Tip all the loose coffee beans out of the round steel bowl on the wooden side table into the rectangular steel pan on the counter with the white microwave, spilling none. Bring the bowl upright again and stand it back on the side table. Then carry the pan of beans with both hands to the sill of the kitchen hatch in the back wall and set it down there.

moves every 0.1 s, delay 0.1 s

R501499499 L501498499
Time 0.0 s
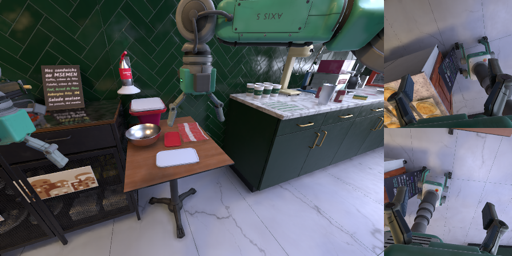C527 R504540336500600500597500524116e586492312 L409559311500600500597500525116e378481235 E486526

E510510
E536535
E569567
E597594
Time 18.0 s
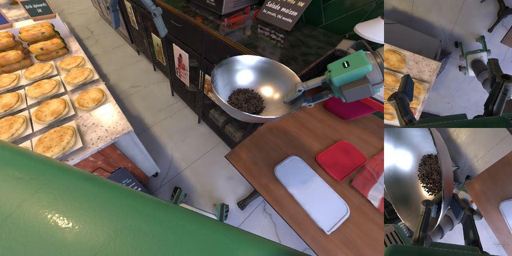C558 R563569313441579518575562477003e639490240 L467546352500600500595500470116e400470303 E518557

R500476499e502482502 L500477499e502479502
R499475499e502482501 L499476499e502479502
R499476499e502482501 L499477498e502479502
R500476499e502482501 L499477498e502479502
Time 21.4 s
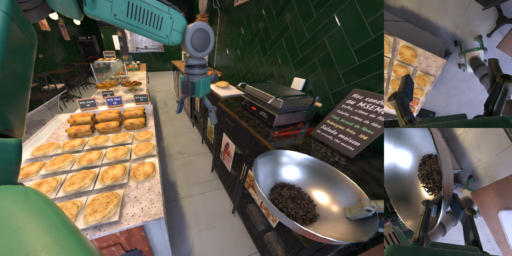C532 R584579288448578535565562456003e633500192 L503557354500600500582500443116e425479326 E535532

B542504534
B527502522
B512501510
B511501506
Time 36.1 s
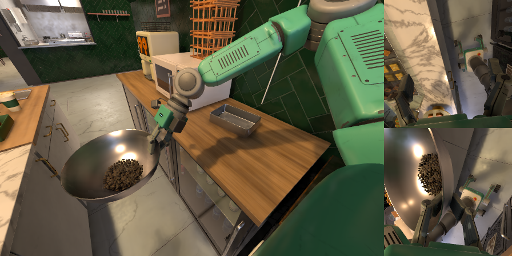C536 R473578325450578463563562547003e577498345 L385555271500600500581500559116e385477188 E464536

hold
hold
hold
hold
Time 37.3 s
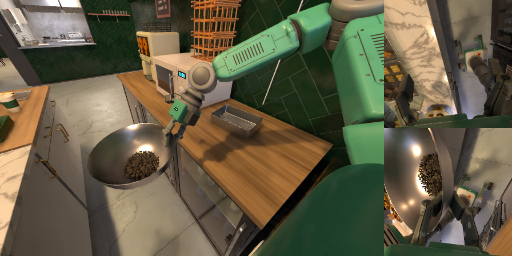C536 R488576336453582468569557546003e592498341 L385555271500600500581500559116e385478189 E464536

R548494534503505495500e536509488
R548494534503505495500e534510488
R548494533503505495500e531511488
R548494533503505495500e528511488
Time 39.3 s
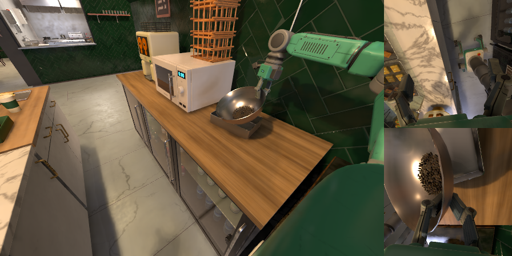C536 R581569405488599494596513523003e623523331 L384555271500600500581500559116e384478188 E464536

R545492533502505493500
R541492530502505493500
R535492525502504494500
R525493518502503496500
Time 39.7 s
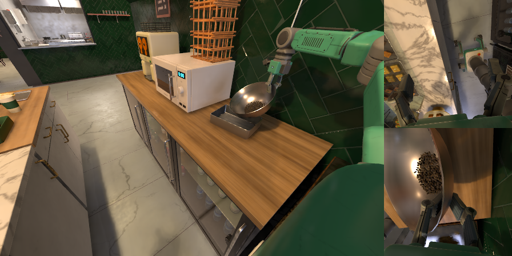C536 R601567421498600496599503515003e612516338 L384555271500600500581500559116e383478188 E464536

R516494511502502497500
R507495504
hold
hold
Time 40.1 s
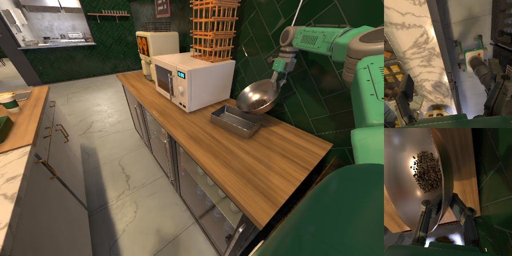C536 R607566425502600498599499513003e608516341 L384555271500600500581500559116e383478188 E464536

hold
hold
hold
R499496495
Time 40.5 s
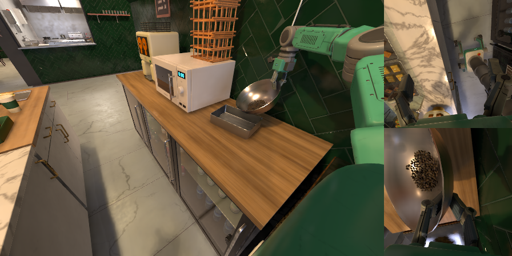C536 R607566425502600498599499513003e608516341 L384555271500600500581500559116e383478188 E464536

hold
R499496495
hold
hold
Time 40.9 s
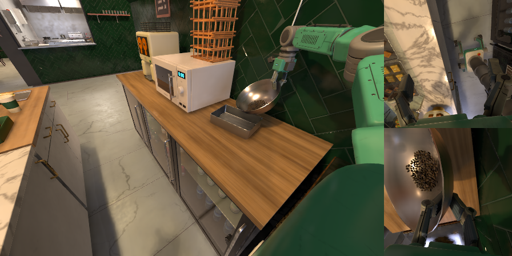C536 R607566425502600498599499513003e608516340 L384555271500600500581500559116e383478188 E464536

hold
R498495497501500499500
R497494497501500496500
R495492497501500492500
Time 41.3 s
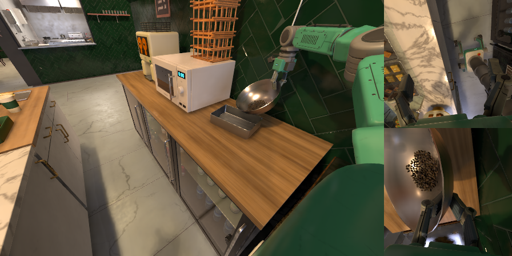C536 R606566425503600499599497513003e608515340 L384555271500600500581500559116e383478188 E464536

R493490497501500488500
R490488497501500485500
R488487496501500483500
R486487496502500483500
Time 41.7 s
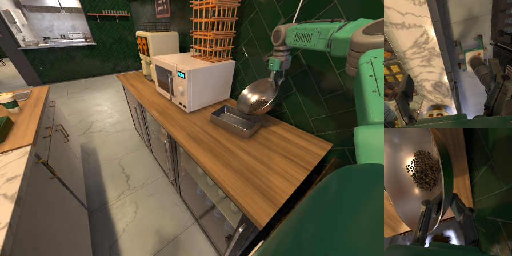C536 R603563425522597500597478513003e604509340 L384555271500600500581500559116e383478188 E464536

R484487496502500482500
R481487496501500482500
R479487495501500482500
R478488495502500482500e471492508
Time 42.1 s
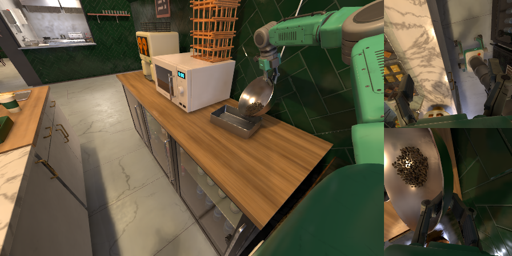C536 R597559424547588503587453512003e595502341 L384555271500600500581500559116e383478188 E464536

R478488495502500482500
R478490496501500483500
R477490496501500483500
R477492496502500483500
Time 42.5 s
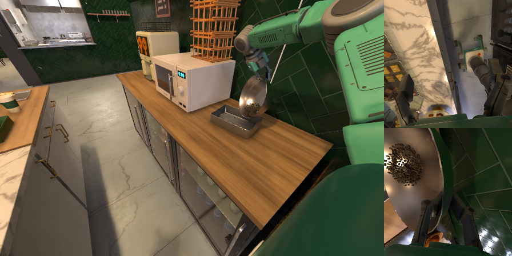C536 R589556424566575504574434511003e586500343 L384555271500600500581500559116e384478188 E464536

R478493495502500483500
R479494495501500484500
R480495496501500484500
R480496496502500484500
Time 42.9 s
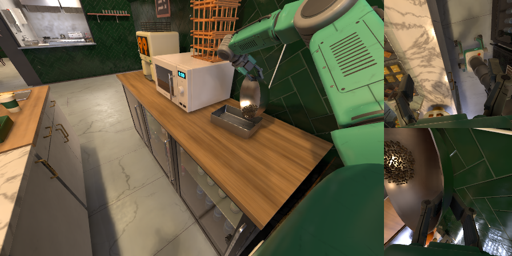C536 R581554423582557506556418509003e572498345 L384555271500600500581500559116e384478188 E464536

R481498496502500484500
R481498496502500484500
R481499496501500484500e460514505
R481501495501500484500e456515503
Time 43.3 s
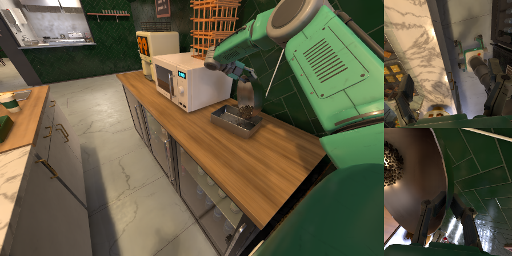C536 R573554422593537507537407507003e559501347 L385555271500600500581500559116e384478188 E464536

R481502496502500484500e455518501
R481502496502500484500e457522500
R482502496502500484500e459525500
R482504496501500484500e461529499
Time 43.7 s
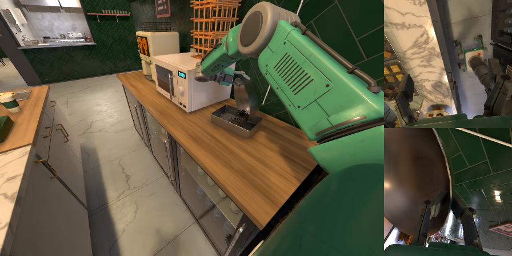C536 R564556421599513508513401505003e539509347 L385555271500600500581500559116e384477188 E464536

R482504496502500483500e463534499
R481505496502500482500e465539499
R481505496502499482500e467540498
R482505496501499483500e471540497
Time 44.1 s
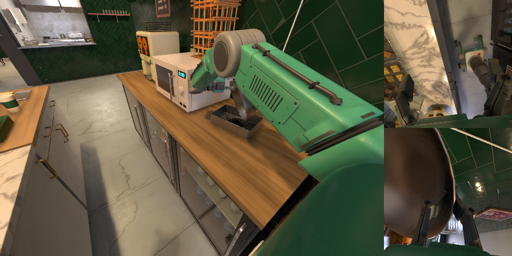C536 R557558420599489507489401502003e525521346 L385555271500600500581500559116e385477188 E464536

R484504495501500485500e478538497
R488502496501500489500e485532499
R493500497501500492500e490524498
R497498498
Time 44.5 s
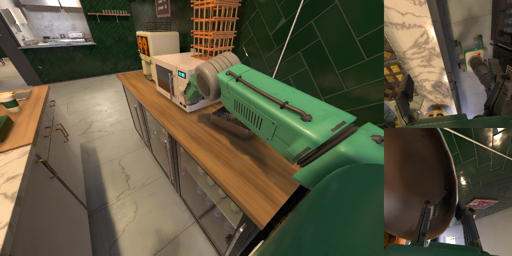C536 R551561420596471508471404501003e518532345 L385555271500600500581500559116e385477188 E464536

hold
hold
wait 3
R502497499
hold
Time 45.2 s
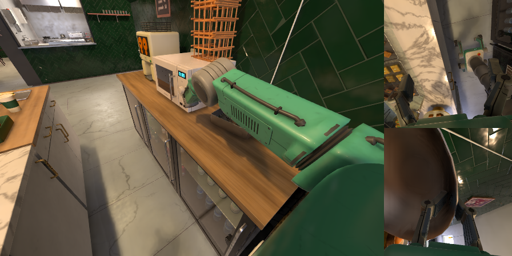C536 R550561420595469508469405501003e517533345 L385555271500600500581500559116e385477188 E464536

hold
hold
R502495497500500501500
R504491497500500504500
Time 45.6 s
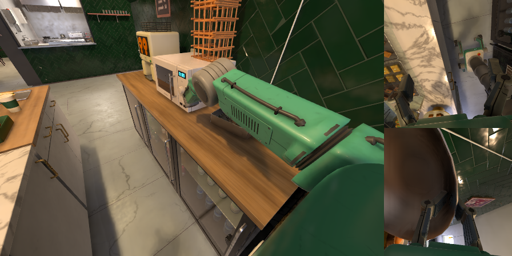C536 R551561420595470508470405501003e518532345 L385555271500600500581500559116e385477188 E464536

R506485496500500509500
R508481496499500513500
R510476496499500516500
R511474495498500518500
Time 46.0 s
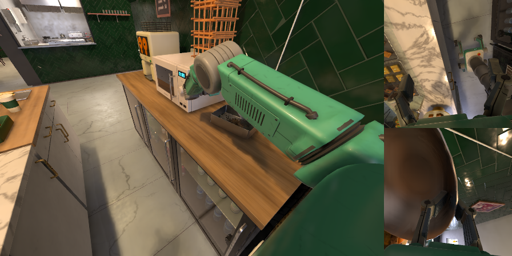C536 R554555419599487508487401502003e520519343 L385555271500600500581500559116e385477188 E464536

R512473495499500519500
R511473495498500520500
R508476492498500520500
R504479488498499519500
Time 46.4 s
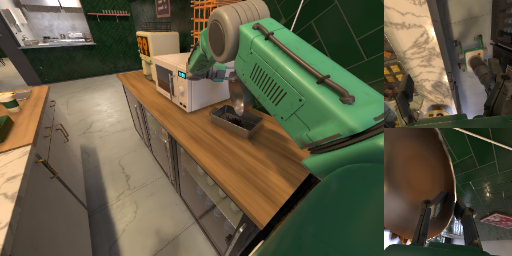C536 R558545418598516508515401506003e528501339 L385555271500600500581500559116e385477188 E464536

R497485481498498519500e522463485
R491490475498497519500e523463482
R486496470498496519500e521465479
R483499466497495519500e519468477
